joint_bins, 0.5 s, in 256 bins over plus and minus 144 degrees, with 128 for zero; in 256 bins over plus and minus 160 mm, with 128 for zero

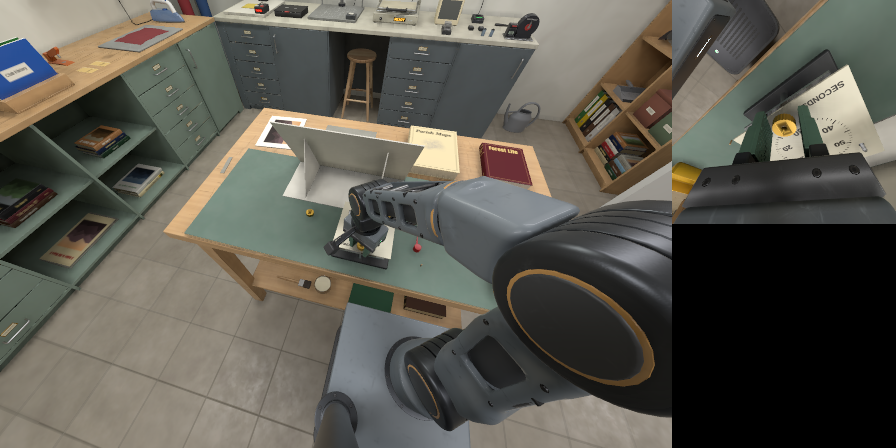R joints -37 1 132 0 47 -114, 311 189 99, 0 0 -100, 48 88 0, 35. Torso joints 474. Camera 9 184 630, 55 14 -83, 25 -97 0

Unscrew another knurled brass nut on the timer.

128 128 128 128 128 147 94 128
